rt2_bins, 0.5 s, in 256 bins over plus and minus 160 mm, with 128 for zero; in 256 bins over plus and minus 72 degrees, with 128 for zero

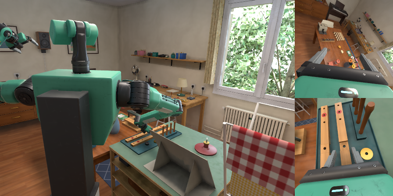R 672 -313 50, 47 -46 -76, -71 -70 -1, 51. L 467 516 746, 90 0 -44, 19 -89 41, 110. Base. Camera -722 -315 786, 96 3 -29, 4 -100 3

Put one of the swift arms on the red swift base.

0 128 128 109 128 128 128 137 128 128 128 128 128 128 0 128 128 128
